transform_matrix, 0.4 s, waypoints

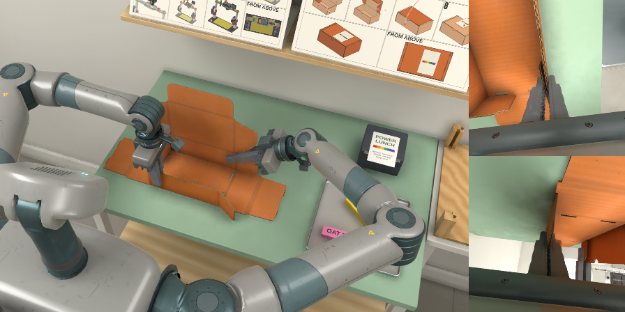R 626 -89 49, 0 83 -55, -100 1 0, 2. L 491 79 39, 0 0 -100, -100 0 0, 8. Base. Camera -221 -387 1157, 60 20 -78, 34 -94 1
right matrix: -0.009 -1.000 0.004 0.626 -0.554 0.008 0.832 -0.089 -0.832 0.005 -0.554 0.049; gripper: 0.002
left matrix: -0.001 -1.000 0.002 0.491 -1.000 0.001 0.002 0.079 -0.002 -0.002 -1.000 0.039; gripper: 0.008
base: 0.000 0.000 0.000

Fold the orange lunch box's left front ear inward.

right matrix: -0.009 -1.000 -0.002 0.625 -0.554 0.004 0.833 -0.088 -0.833 0.008 -0.554 0.050; gripper: 0.000
left matrix: -0.007 -1.000 0.001 0.491 -1.000 0.007 -0.002 0.079 0.002 -0.001 -1.000 0.039; gripper: 0.000
